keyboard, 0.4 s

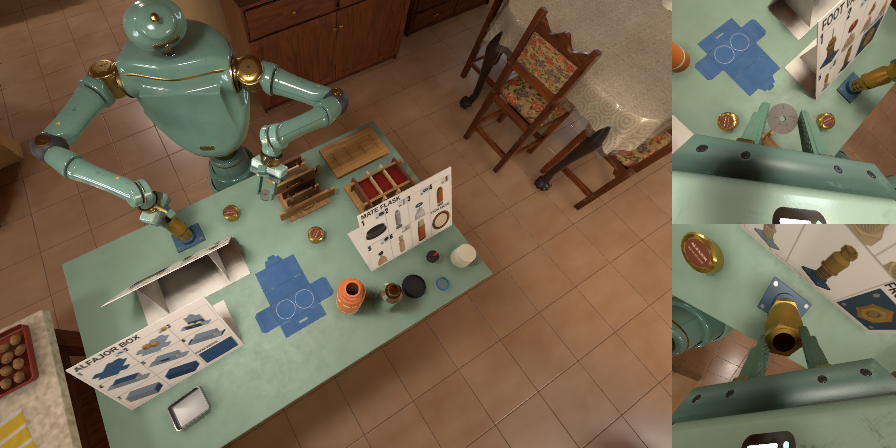R -604 1112 491, 0 100 1, -21 1 -98, 42. L -226 983 535, -25 83 -49, -90 -1 44, 41. Base. Camera 1303, 2 92 40, 100 -2 0

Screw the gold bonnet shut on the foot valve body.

R> e51 j1 x10 L> x6
